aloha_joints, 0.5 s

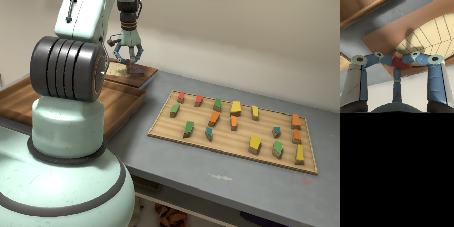R joints -16 47 74 -7 49 -17, 590 166 80, 7 -3 -100, 79 61 4, 26, tips 0 -20 132, 19 9 133, -18 10 133. Torso joints 278. Base. Camera -524 -368 600, 82 25 -51, 35 -93 10
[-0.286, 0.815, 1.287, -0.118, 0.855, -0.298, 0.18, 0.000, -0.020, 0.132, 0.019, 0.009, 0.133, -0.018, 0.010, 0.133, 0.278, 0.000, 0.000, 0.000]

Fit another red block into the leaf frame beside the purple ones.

[-0.300, 0.849, 1.268, -0.114, 0.838, -0.297, 0.07, 0.000, -0.019, 0.131, 0.012, 0.007, 0.130, -0.012, 0.007, 0.130, 0.278, 0.000, 0.000, 0.000]
